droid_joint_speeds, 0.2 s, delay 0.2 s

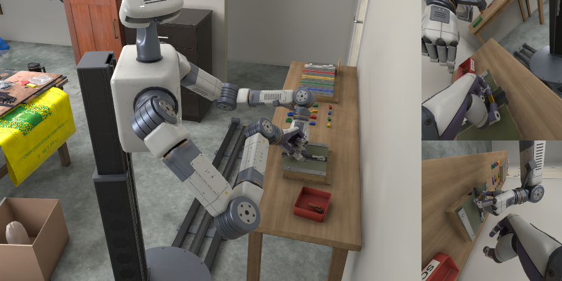R joints 42 30 -62 121 10 -68 -13, 548 -36 127, 73 -25 -64, 33 94 0, 14, tips 15 26 125, 15 68 125, 6 43 74, -10 40 66, -22 39 59. L joints 46 20 -40 74 78 -95 -76, 546 95 37, 0 0 -100, 36 93 0, 9, tips 18 -30 107, 18 -62 108, 7 -45 63, -10 -43 56, -22 -42 50. Torso joints 710. Base. Camera 178 -1177 925, 4 84 -54, 100 -5 -1

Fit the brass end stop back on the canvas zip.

[0.01, -0.01, 0.00, -0.03, 0.01, 0.02, -0.01, 0.86, 0.000, 0.000, 0.000, 0.000, 0.000, 0.000, 0.000, 0.000, 0.000, 0.000, 0.000, 0.000, 0.000, 0.000, 0.000, -0.02, -0.03, -0.02, -0.12, -0.03, 0.06, -0.10, 1.00, 0.000, 0.000, 0.000, 0.000, 0.000, 0.000, 0.000, 0.000, 0.000, 0.000, 0.000, 0.000, 0.000, 0.000, 0.000, -0.001, 0.000, 0.000, 0.00]
